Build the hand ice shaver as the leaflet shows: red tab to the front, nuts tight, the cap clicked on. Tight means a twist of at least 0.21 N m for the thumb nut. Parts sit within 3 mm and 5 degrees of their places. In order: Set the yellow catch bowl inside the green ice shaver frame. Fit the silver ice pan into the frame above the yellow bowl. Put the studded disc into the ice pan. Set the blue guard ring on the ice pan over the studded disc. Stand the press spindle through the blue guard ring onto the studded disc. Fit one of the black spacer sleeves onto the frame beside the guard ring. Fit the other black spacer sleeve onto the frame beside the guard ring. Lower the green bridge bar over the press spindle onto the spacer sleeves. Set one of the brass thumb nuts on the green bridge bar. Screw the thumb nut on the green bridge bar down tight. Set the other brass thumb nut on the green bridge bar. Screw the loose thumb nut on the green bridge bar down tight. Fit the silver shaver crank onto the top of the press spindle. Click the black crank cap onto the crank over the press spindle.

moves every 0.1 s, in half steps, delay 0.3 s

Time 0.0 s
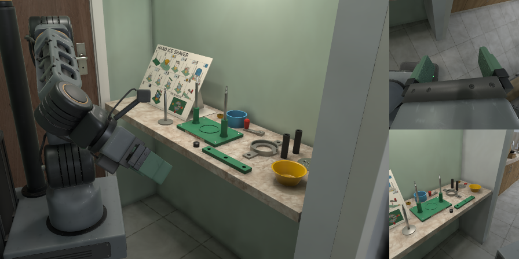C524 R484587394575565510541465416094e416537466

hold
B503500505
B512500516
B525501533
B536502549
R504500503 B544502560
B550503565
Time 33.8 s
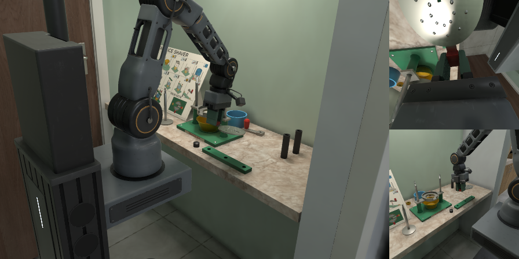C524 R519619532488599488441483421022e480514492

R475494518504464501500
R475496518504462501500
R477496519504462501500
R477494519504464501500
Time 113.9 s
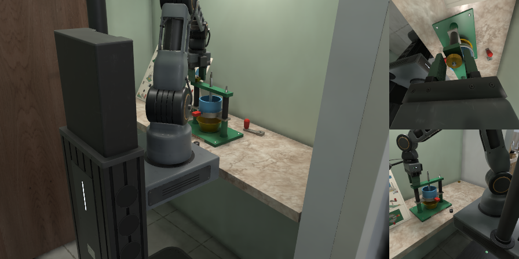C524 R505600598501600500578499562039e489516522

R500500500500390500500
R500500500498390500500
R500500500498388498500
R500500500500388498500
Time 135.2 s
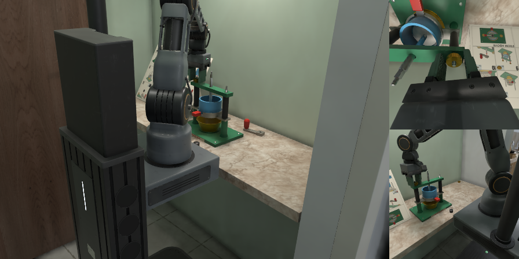C524 R505600598501600501415500553039e490516522

R500500500500598502500
R500500500500602502500
R500500500502602502500
R500500500502596500500
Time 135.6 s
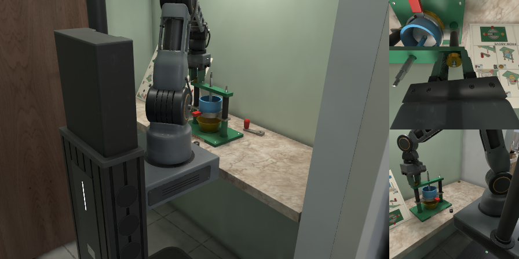C524 R505600598501600501422500562030e489516522

R500500500500466500500
hold
R500500500500462500500
hold
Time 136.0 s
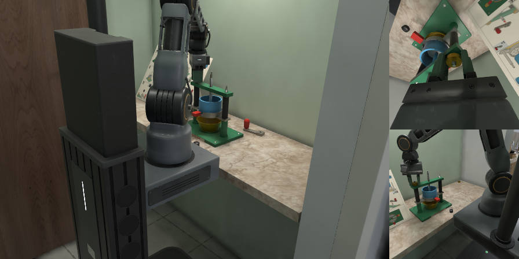C524 R505600598501600501493499600030e490516522

hold
R500500500500512500500
R500500500500526500500
R500500500500532500500
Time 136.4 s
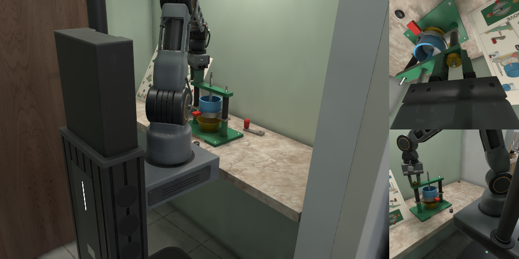C524 R505600598501600501462500592029e490516522

R500500500500532500500
R500500500500520500500
hold
hold
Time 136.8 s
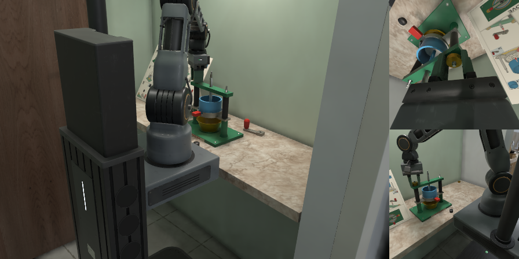C524 R505600598501600500475500597030e490516522

R500500500500514500500
R500500500500528500500
R502500500502532500500
R502500500502528500500
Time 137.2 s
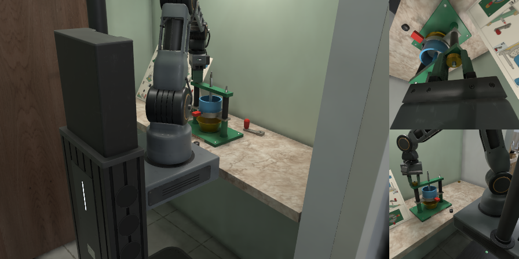C524 R505600598501600500483500599029e490516522

R500500500500518500500
hold
hold
R498500500500514500500
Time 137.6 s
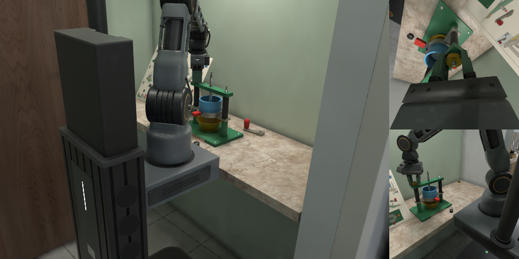C524 R505600598501600501504499600029e490516522

R498500500500526500500
R500500500500532500500
R502500500502530500500
R502500500502520500500
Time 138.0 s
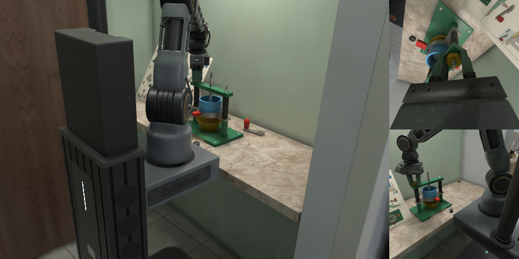C524 R505600598501600500510500600029e490516522

hold
hold
R500500500500514500500
R500500500500526500500
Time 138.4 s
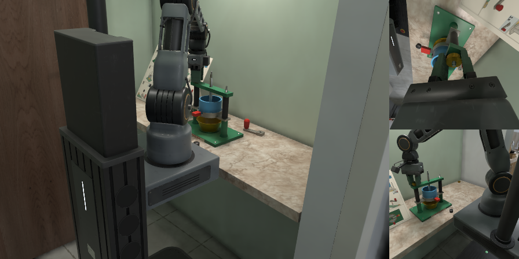C524 R505600598501600501528499596029e490516522

R500500500500532500500
R500500500500530500500
R500500502500518500500
hold
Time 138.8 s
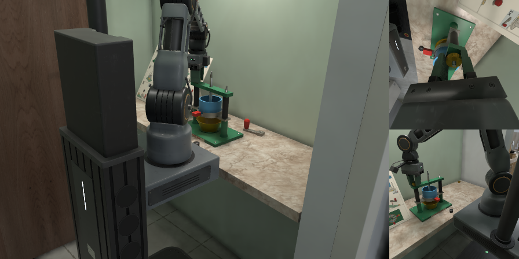C524 R505600598501600501537499593030e490516522

R500500500500502500500
hold
hold
R500500500500512500500
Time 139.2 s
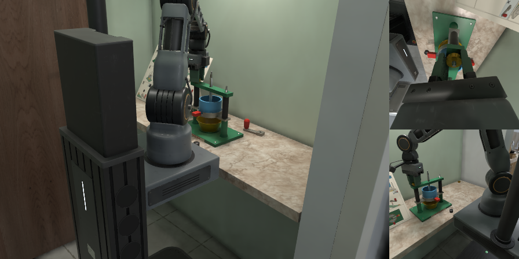C524 R505600598501600500550499587029e490516522

R500500500502526500500
R500500500502530500500
R502500500500530500500
R502500500500520500500
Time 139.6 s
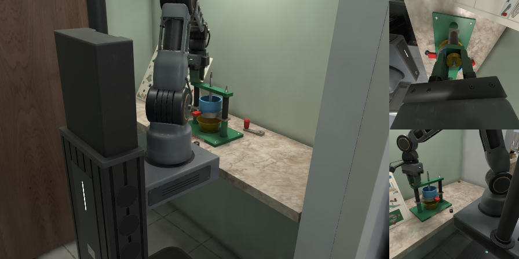C524 R505600598501600500553499585029e490516522

hold
hold
R500500502500502500517
hold
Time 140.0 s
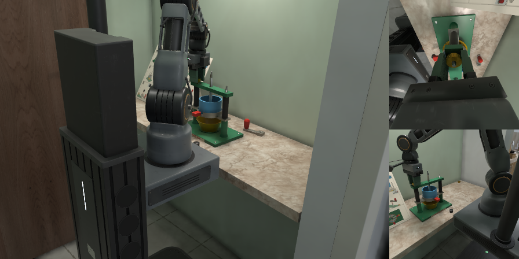C524 R505600598501600500568499573029e490516522

hold
hold
hold
hold
R500496498
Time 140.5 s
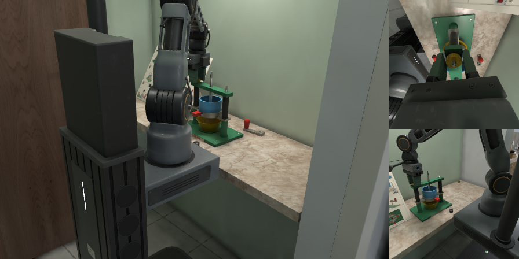C524 R505600598501600500569499573040e490516522

R500480498
R502462498
R507450491502502500500
R515448480502504500500
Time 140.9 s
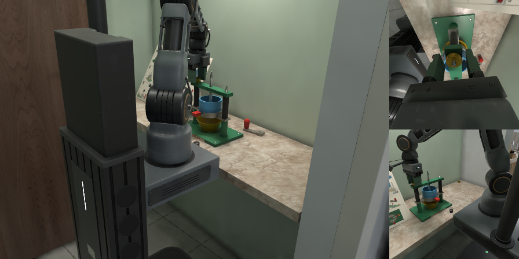C524 R505600598501600500569499573046e490516522

R523462471502506500500
R530482464500506500539
R544496448498506500500
R557504432498506500500
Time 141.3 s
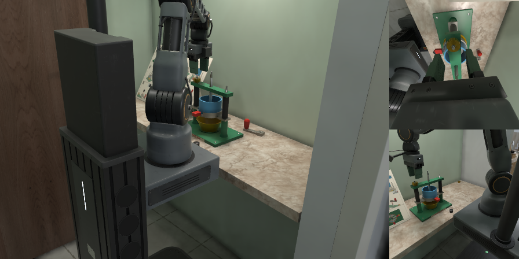C524 R507590596501600501570498572046e489514517

R567510421498504500500
R571514418498502502500
R571518418496502501500
R573520418496502501500
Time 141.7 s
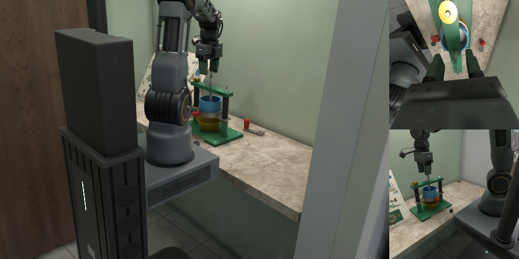C524 R518589583501600501573499568046e489512509

R573522420496502501500
R575524421495502503500
R577526421495502503500
R577528423497504504500
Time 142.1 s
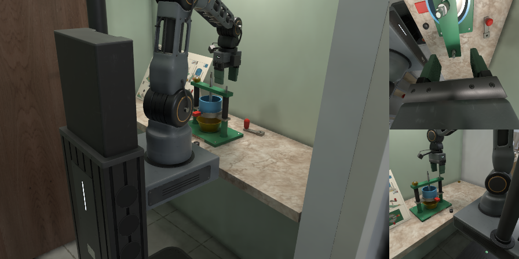C524 R534593565499600499574501567067e489511502

R576530425497504504500
R578532427497502504500
R580534429499500504500
R581536432
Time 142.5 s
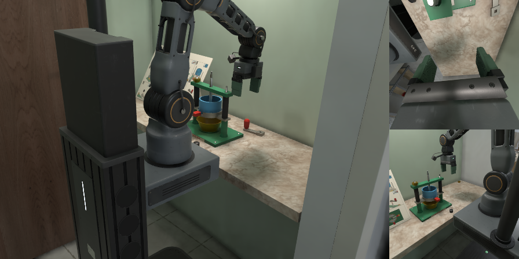C524 R550598548496600497576505565085e493511501

R583536434500498502500
R585538436500496502500
R586542439502494500500
R586544440502494498500
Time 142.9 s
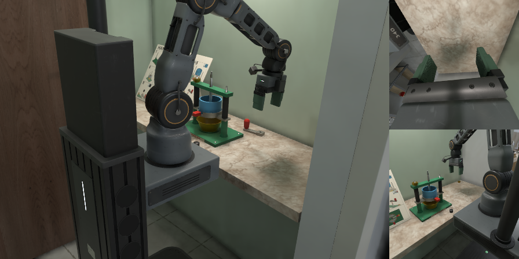C524 R567606533493600497576507565085e503513503

R589546445
R591548451500500498500
R593552460500504498500
R594556466501508496500
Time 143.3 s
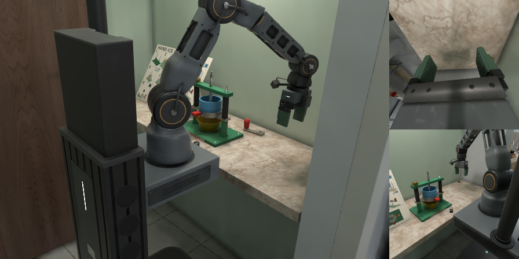C524 R585614520492600498573507568085e518519503

R595560476501508494500
R593562488501506492500
R587560503499502492500
R576556516499500492500
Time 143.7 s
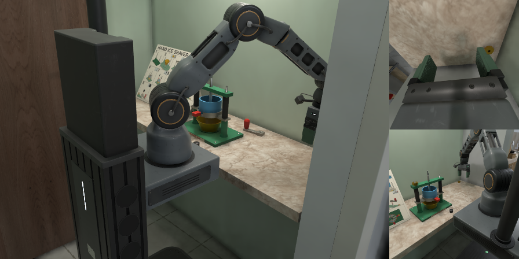C524 R602624513493600499575506565085e535530501

R557544521501498492500
R537530520
R518516513501498496500
hold
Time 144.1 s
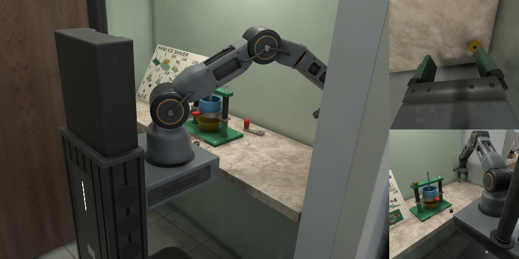C524 R622638513498600499577502564085e548545502

hold
hold
R504512501
R508524501
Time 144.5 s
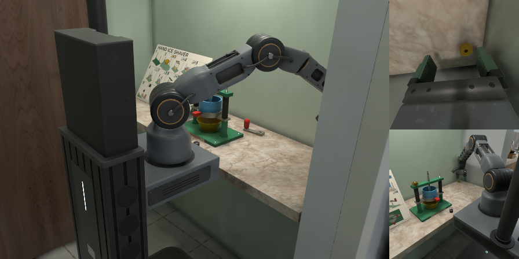C524 R625640515500600500576500564085e552551503

R508532499
R506532499
R502528500
R500522500
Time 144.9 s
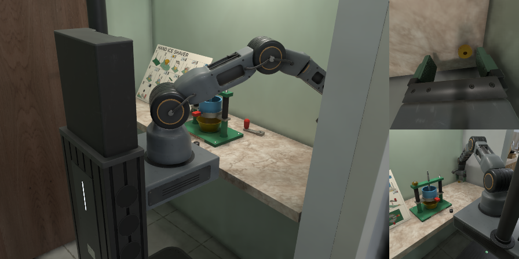C524 R626643515500600500576500564085e553553503

hold
R500502500
R500500500500500500460
R500500500500500500460
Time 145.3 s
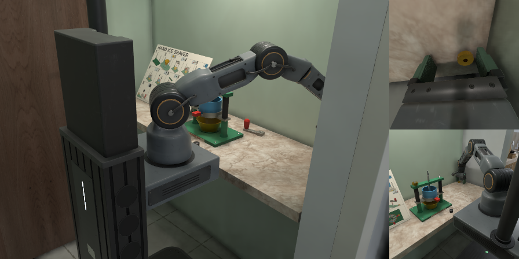C524 R627649515500600500576500564085e555557504

R500500500500500500460
hold
R500500500500500500460
R500500500500500500460
R500500500500500500460
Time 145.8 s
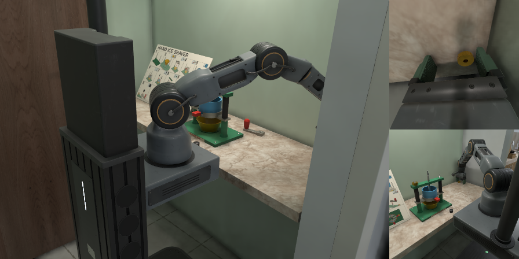C524 R627649515500600500576500564079e555557503

R500500500500500500460
R500500500500500500460
R500500500500500500466
hold
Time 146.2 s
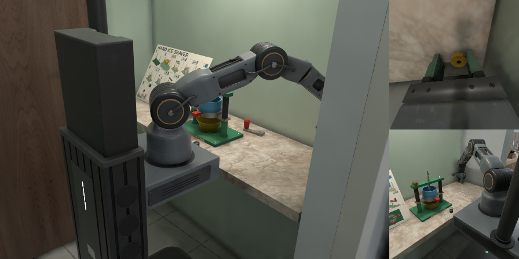C524 R627649515500600500576500564043e555557504

hold
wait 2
R485490506
R467478515500496500500
R450462525500490500500
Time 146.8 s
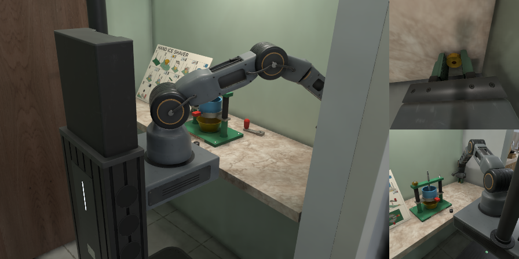C524 R627649515500600500576500564028e555557504

R437452531500484500500
R430448536500474500500
R428448535500466502500
R430452534500462502500
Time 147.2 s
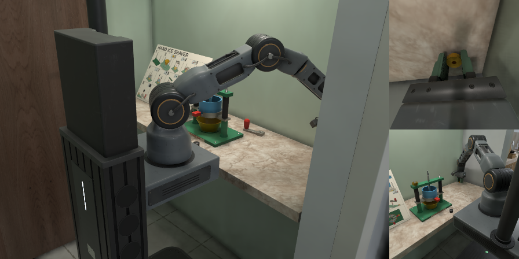C524 R621645518501600500574500567028e550549505

R434452534500462502500
R436454535500462502500
R436454535500462502500
R436454535500462500500
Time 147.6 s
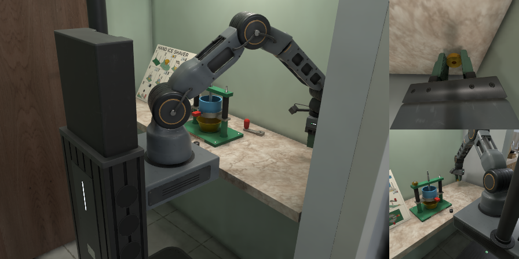C524 R605634525501600500557500582028e539535507

R436454535500462500500
R436454535500462502500
R436454535502462502500
R438456535502462500500
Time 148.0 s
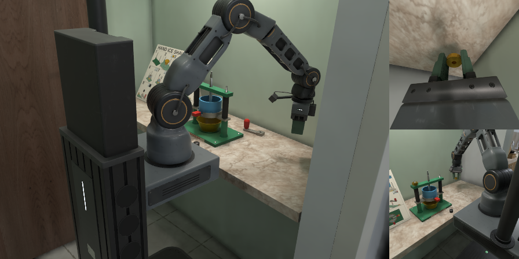C524 R591624532501600500531500595028e526525508

R436456535500462500500
R436456535500462502500
R436456537500462502500
R438456537500462500500
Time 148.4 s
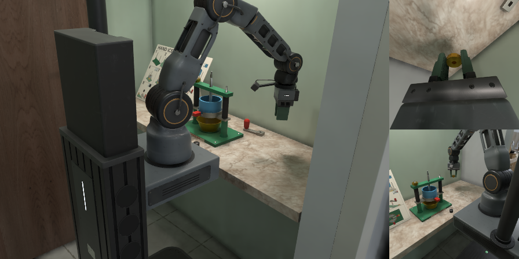C524 R577614539501600500503500600028e514518508

R436458537500462500500
R436458537502462502500
R435458539500462502500
R431458542500462500500
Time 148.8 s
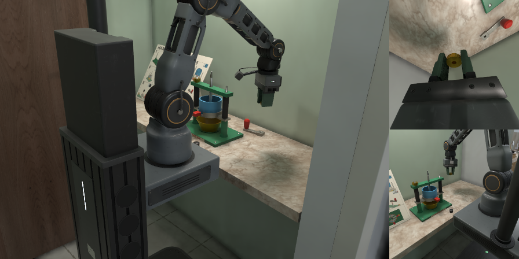C524 R565606546500600500478500598028e502514506

R427460543500466500500
R427464543502474502500
R431470542502480502500
R448486534
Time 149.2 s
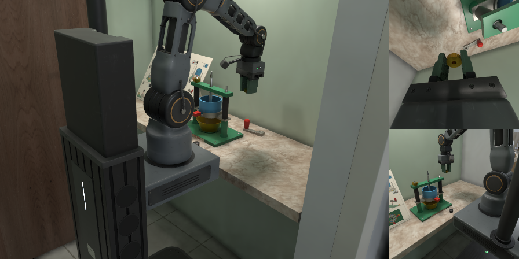C524 R551597554500600500451500587028e493511502

R464500525500496500500
R484504514
hold
R500500500
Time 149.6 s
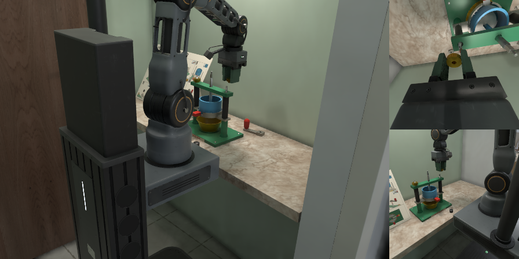C524 R536590563500600500436500577028e488511499

hold
hold
R500504500
R502508500
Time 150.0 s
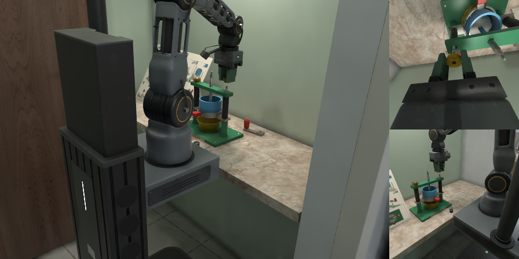C524 R532591565500600500435500576028e488511500

R502510500
R500510498
R500510498502500500500
R500510500
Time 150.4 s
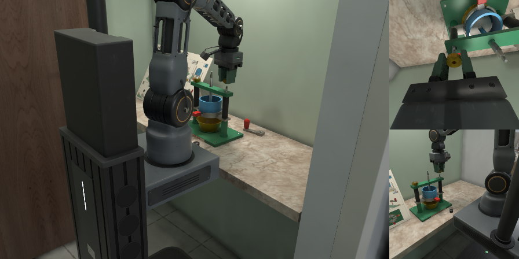C524 R532592565500600500435500576028e488511500

R500510500
R500510500
R500510500
R500510500
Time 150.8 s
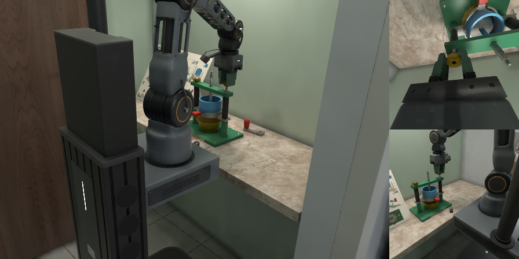C524 R532594565500600501435499576028e489511500

R500510500
R500510500
R500510500
R500510500
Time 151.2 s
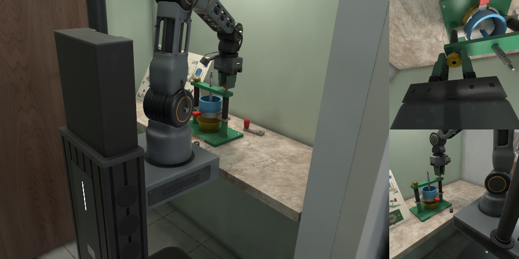C524 R532597565500600501435499576028e489511501

R500510500
R500510500
R500512500
R500500500
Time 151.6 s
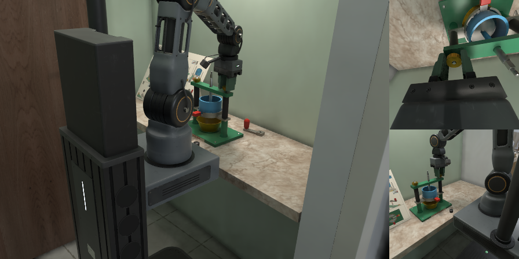C524 R532599565500600501435499576028e490511502

hold
hold
hold
hold
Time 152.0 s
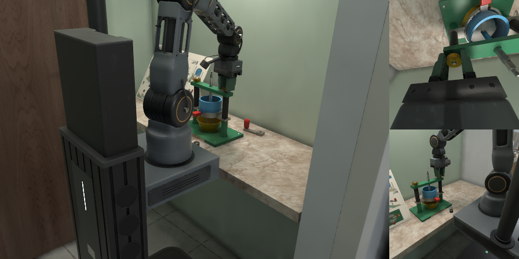C524 R532599565500600501435499576028e490511502

hold
R500500500500508500500
R500500500500542500500
R500500500500578502500
R500500500500596502500
R500500500500600502500
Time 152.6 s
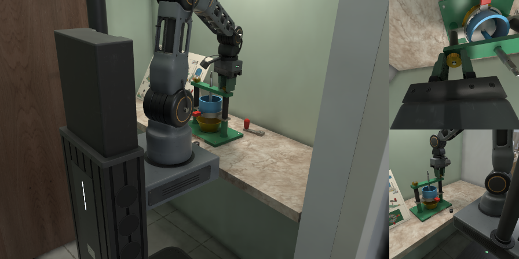C524 R532599565500600501437499578028e490511502

R500500500500600502500
R500500500502596502500
R500500500502572502500
R500500500500548502500
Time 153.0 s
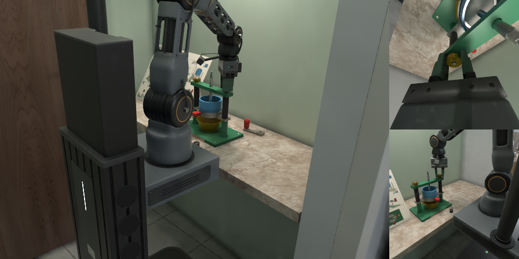C524 R532599565500600501498499600028e490511502

R500500500500536500500
R500500498500532500500
R500500498500532500500
R500502498500538500500
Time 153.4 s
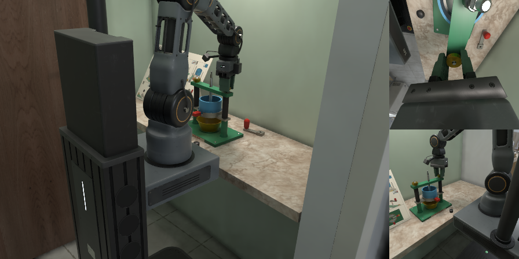C524 R532599565500600501550499586028e490511502

R500502498500562502500
R500502498500580502500
R500502498500570502500
R500502498500548502500
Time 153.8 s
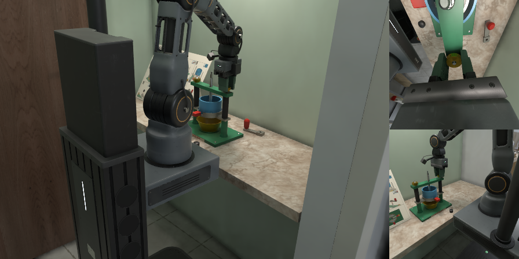C524 R532599565500600501571499570028e490511502

R500502498500536502500
R500502498500532502500
R500502498500532502500
R500502498500538502500
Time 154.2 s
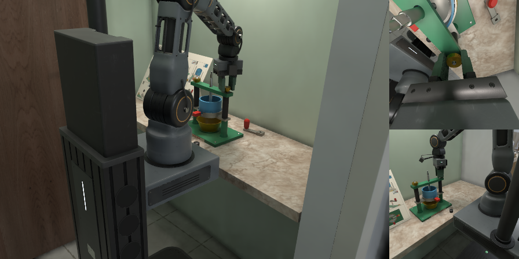C524 R532599565500600502596499529028e490511502

R500502498500560502500
R500502498500578502500
R500502498500556502500
hold
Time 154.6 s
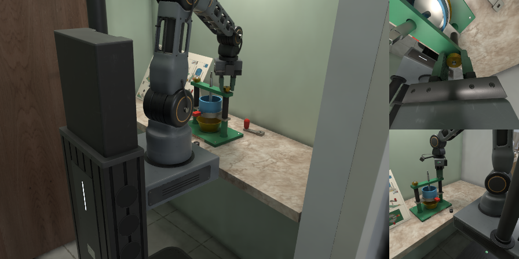C524 R532599565500600502600499503028e490511502

hold
R500502498500500502500
R500500500500500500500
hold
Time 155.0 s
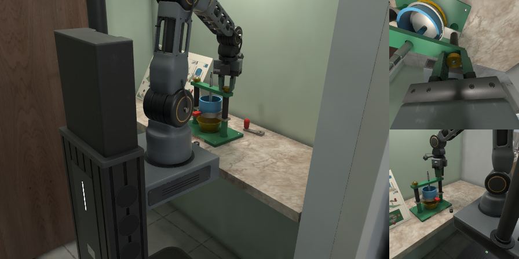C524 R532599565501600502594500465028e490511502

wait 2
R500500498500500500511
R500502498
hold
R500502498500494500500
R500502498500456500500
R500500500500412500500
R500500502498392500500
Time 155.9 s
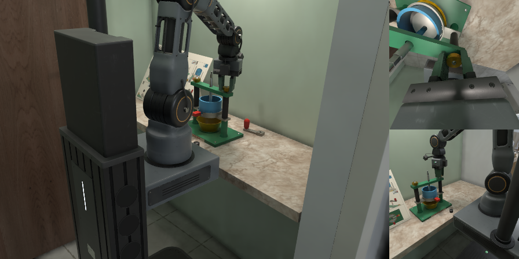C524 R532599565501600502594500465028e490511502

R500500500500390498500
R500500500500390498500
R500500500500390498500
R500500500500388498500
